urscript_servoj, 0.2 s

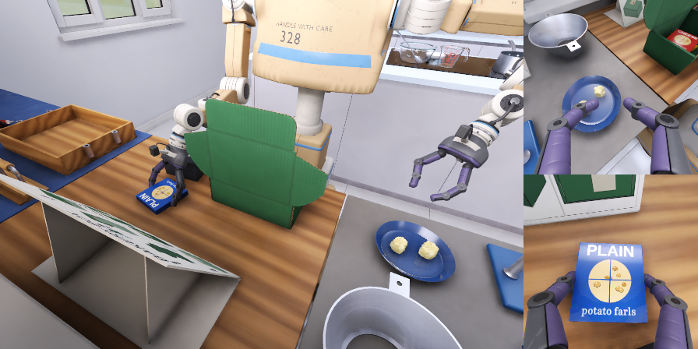R joints 19 -7 -8 79 34 -61 75, 535 -267 816, 55 -13 -82, -22 -98 1, 94, tips 0 -57 147, 0 54 148. L joints 69 98 -104 123 -13 -1 158, 344 389 942, 59 -41 -70, -57 -82 0, 36, tips 0 27 146, 0 -25 146. Torso joints 555. Base. Camera 912 230 1319, -72 -33 -61, -43 90 2
servoj([0.3398, -0.1220, -0.1354, 1.3711, 0.6021, -1.0606, 1.3149]) # right
rq_move(65) # right
set_thumb([0.000, -0.057, 0.147]) # right
set_index([0.000, 0.054, 0.148]) # right
servoj([1.1991, 1.7136, -1.8214, 2.1477, -0.2329, -0.0114, 2.7566]) # left
rq_move(183) # left
set_thumb([0.000, 0.027, 0.146]) # left
set_index([0.000, -0.025, 0.146]) # left
set_torso([0.555])
set_base([0.000, 0.000, 0.0000])

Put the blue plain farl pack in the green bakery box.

servoj([0.3405, -0.1101, -0.1575, 1.4026, 0.6244, -1.0965, 1.3133]) # right
rq_move(95) # right
set_thumb([0.000, -0.038, 0.147]) # right
set_index([0.000, 0.023, 0.145]) # right
servoj([1.2076, 1.7012, -1.8084, 2.1425, -0.2480, 0.0118, 2.7587]) # left
set_thumb([0.000, 0.027, 0.145]) # left
set_index([0.000, -0.026, 0.146]) # left
set_base([0.000, 0.000, -0.0003])
